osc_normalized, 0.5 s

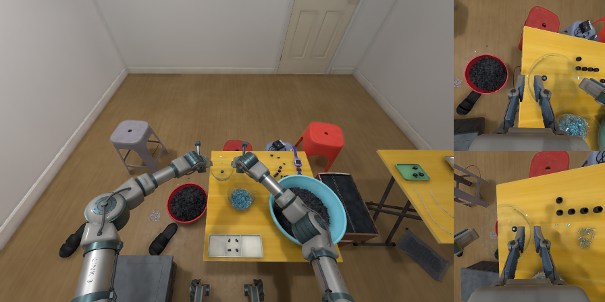R 760 -46 107, 50 20 -84, -1 -97 -23, 17. L 761 101 108, 50 -19 -85, 1 -97 23, 17. Base. Head 0 52. Camera 256 1 868, 62 0 -79, 0 -100 0

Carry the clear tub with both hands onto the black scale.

[-0.003, 0.029, -0.164, 0.000, 0.000, 0.000, 0.65, -0.004, -0.041, -0.172, 0.000, 0.000, 0.000, 0.65, 0.000, 0.000, 0.000, 0.000, 0.000]
